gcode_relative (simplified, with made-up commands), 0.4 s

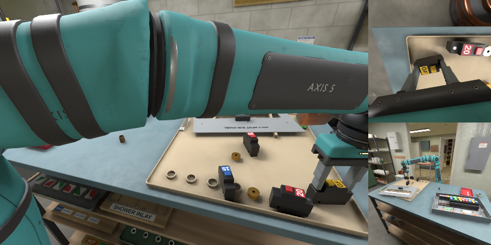R 593 -360 945, 0 1 -100, -57 82 1, 53. Base. Camera 191 -280 1268, 66 57 -49, 63 -78 -6

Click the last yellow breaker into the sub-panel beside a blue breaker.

G91 G1 X0.4 Y-0.1 Z0.2 A0.0 B0.1 C0.5 S13.0
